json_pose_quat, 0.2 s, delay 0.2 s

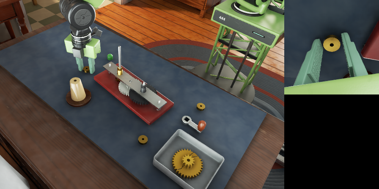R 954 -191 15, 0 0 -100, -46 89 0, 36. Camera 1302 413 606, -51 -46 -73, -71 71 5
{"arm": {"position": [0.954, -0.191, 0.015], "rotation": [0.000, 0.239, -0.971, -0.001], "gripper": 0.036}}

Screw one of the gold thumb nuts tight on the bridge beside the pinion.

{"arm": {"rotation": [0.000, 0.243, -0.970, -0.001], "gripper": 0.001}}
